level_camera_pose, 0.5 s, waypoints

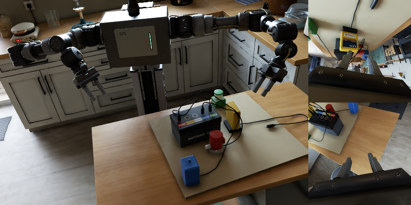R -338 695 1047, 48 78 -41, -64 0 -76, 50. L 384 742 1020, -59 70 -41, 36 -22 -90, 46. Base. Camera 939, -7 59 80, 99 12 0
R415674512548578459436500424050 L596685505441570459536478410046 B500500500

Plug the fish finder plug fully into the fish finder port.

L617706500436568463549499413046
